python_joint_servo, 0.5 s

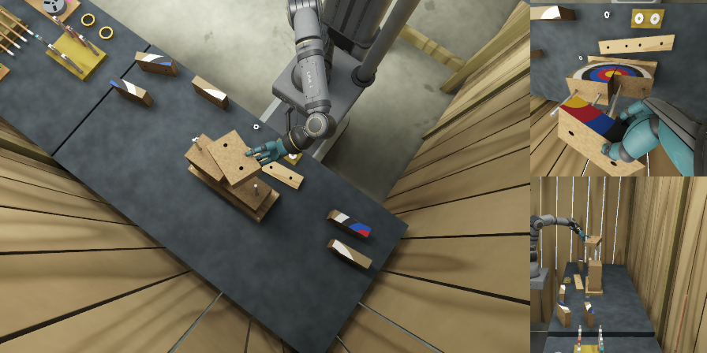R joints 61 17 103 103 -71 73 -76, 499 57 366, 76 -64 -1, 13 16 -98, 28, tips 12 17 104, 17 57 106, 3 58 106. Torso joints 495. Base. Camera 665 227 1296, -16 -11 -98, -60 80 0
arm.servo_j([1.073, 0.290, 1.797, 1.799, -1.238, 1.280, -1.331])
arm.gripper.move(0.028)
arm.move_thumb(0.012, 0.017, 0.104)
arm.move_index(0.017, 0.057, 0.106)
arm.move_middle(0.003, 0.058, 0.106)
torso.move(0.495)
base.move(0.000, 0.000, 0.000)

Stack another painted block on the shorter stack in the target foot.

arm.servo_j([1.112, 0.410, 1.911, 1.869, -1.322, 1.213, -1.654])
arm.gripper.move(0.013)
arm.move_thumb(0.013, 0.038, 0.099)
arm.move_index(0.017, 0.043, 0.102)
arm.move_middle(0.003, 0.051, 0.103)
